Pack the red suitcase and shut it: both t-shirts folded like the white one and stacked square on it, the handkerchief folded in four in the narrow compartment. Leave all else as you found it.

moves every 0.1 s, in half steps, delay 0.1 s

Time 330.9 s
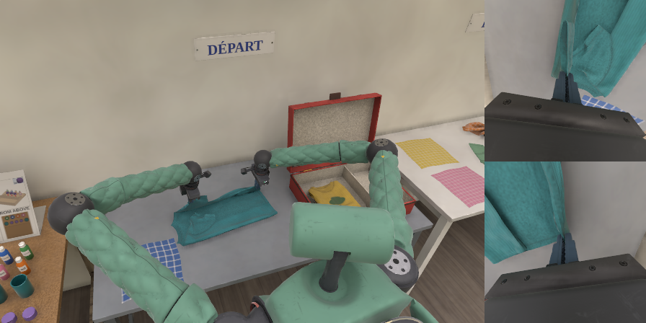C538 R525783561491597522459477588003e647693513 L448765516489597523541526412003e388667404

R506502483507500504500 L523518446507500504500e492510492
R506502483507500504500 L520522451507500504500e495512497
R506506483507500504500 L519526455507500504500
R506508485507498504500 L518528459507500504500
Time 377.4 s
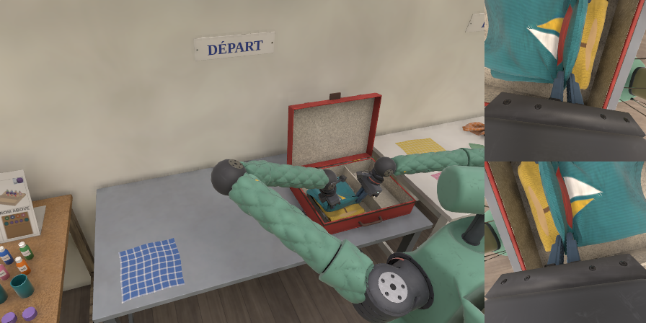C538 R642776530463593498471491595008e787710528 L610775520531593519532509406008e495671449

hold
hold
hold
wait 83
R499498496500500500516 L499498496500502500516
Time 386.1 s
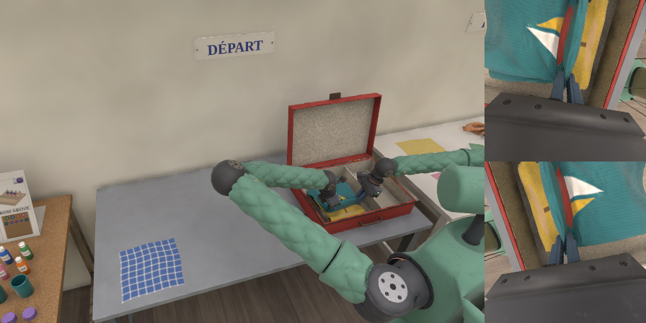C538 R642776530463593497471491595008e787710528 L610776519531593519532509406008e495671449

hold
hold
hold
hold
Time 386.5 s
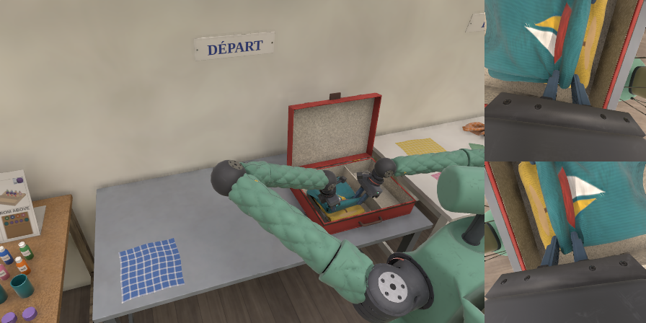C538 R642776530463593497471491595024e787711528 L610776519531593519531509405024e495672449

R502496492498500500500 L502498492498500500500
R504496484496500499500 L506498485496500499500
R506498475497500497500 L508498475496500499500
R509498469497498497500 L509496469496500499500
R510496467494498499500 L508496467494502499500
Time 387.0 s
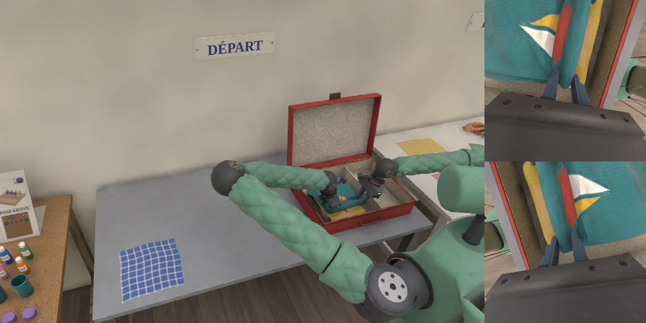C538 R643776527464593495471493595024e788711527 L611776517532593517532507405024e495672449

R510494467492498498500 L510496467493502496500e501506502
R507490473492500498500 L508490473493500496500
R505484481494500499504 L505484479494500499503
R507474489 L497474485
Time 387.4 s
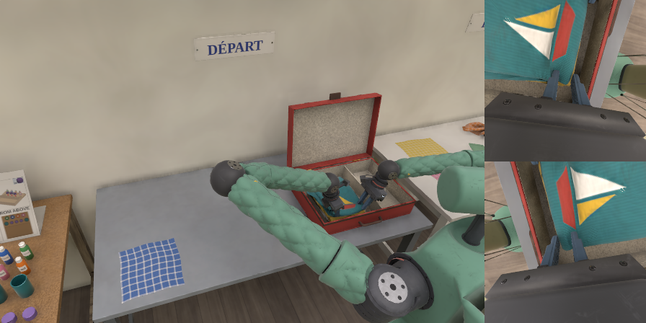C538 R645775521465593491470498595024e789711526 L613775511534593512531501405024e494671448

R511462496499500498509 L493462488500502500508
R516446504501500496500e509478496 L482444490500500502500
R520430513501498494504e509468496 L473428493499500504504
R521420524502498492500e504464499 L465418502498498508500
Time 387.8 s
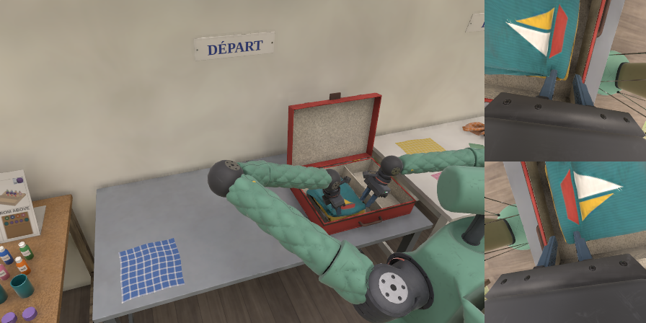C538 R647768521466594489470500595033e791708525 L611767508533594511531500405032e492668443

R521420532505498489504 L460420511495498511504
R513424538505498487500 L458426521495498513500e504464482
R504422544503498486500 L455424526495498513500e508460485
R497424540503498486500 L456424529495500513500e511462490
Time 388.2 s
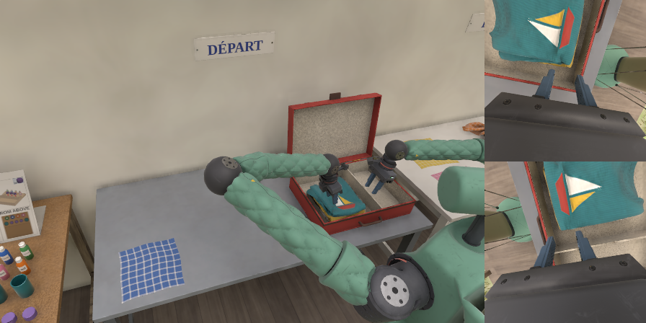C538 R652752527473596491468500595041e792700525 L603751511526596509532500405040e491658437

R489422538506500485500 L457424527494500515500e514462495
R485422538506500483500 L459424527496500516500e518464500
R482424539506500483500 L460424529496500516500e521464505
R486436534505500487500 L467438527495500513500
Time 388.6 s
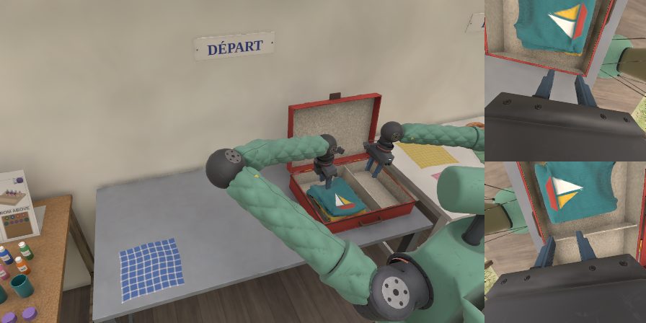C538 R650736537484599494468501595041e784692530 L594735517516599505532500405040e494648433

R489450528504500491500 L474450523497500512500
R494472515503500495500 L485472513
R497488503
hold
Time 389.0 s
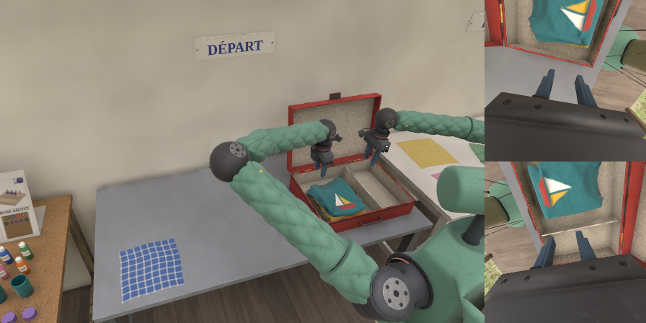C538 R648726543491600497468500595041e777686533 L589725523509600503532500405040e496643433

hold
L496508509500500502497
L494522525499500504494
L492538541e520522546
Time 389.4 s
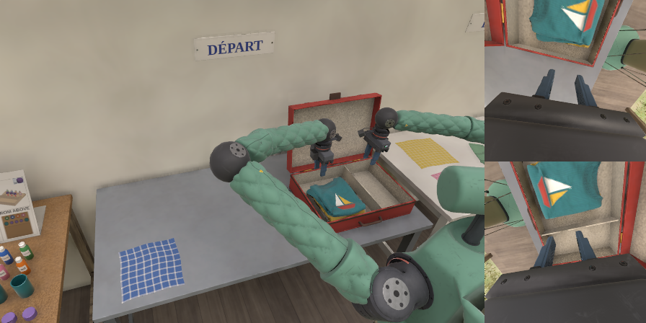C538 R648725543491600497468500595041e777686533 L588725523508600503532500405037e497643434

L490550551499500504496e522526553
L488556551499500506500e523534557
L489560547499500506496e523536557
L488564540499500504500e522540555
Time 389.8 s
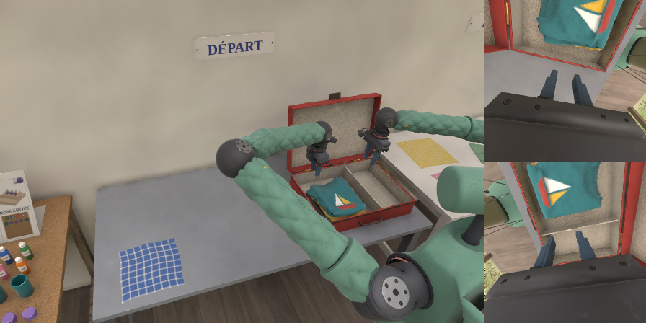C538 R648726543491600497468500595041e777686533 L586736534505600501532500405030e501647443

L489568536499500504496e522540553
L492570527501500504500
L493574519501500506500
L493576513e513548540
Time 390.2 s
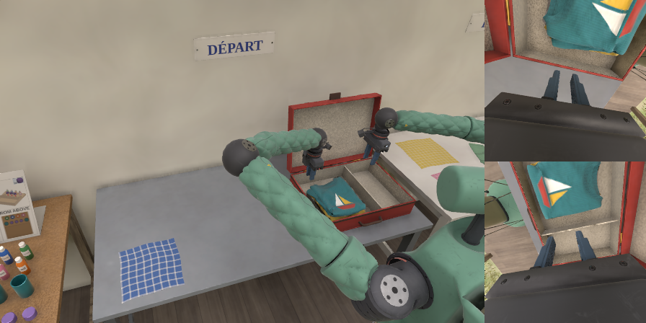C538 R648725543491600497468500595041e777686533 L585751542501600500532500405022e505654452

L496574509e512548536
L497558505e510542529
L498548500e507538524
L499548498e505538522
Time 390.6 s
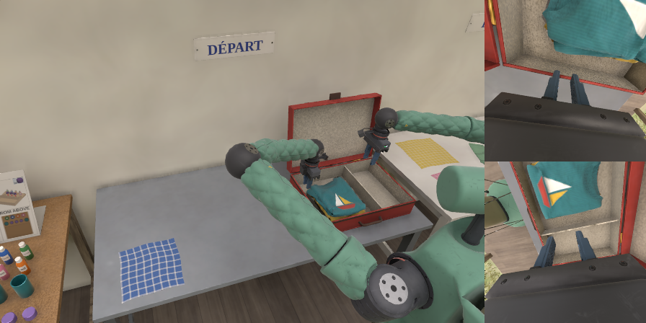C538 R648726543491600497468500595041e777686533 L584767545499600500532500405022e506662457

L499560498e508546527
L499562498e507546524
L500554498e509538523
L501540496
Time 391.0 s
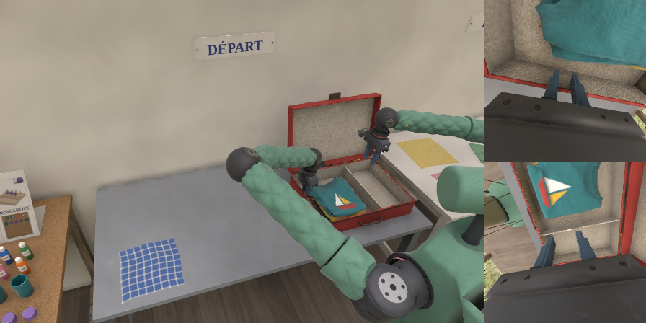C538 R648725543491600497468500595041e777686533 L583779545499600500532500405022e507668461

L502520499
L508504502
L516498504
L519494507
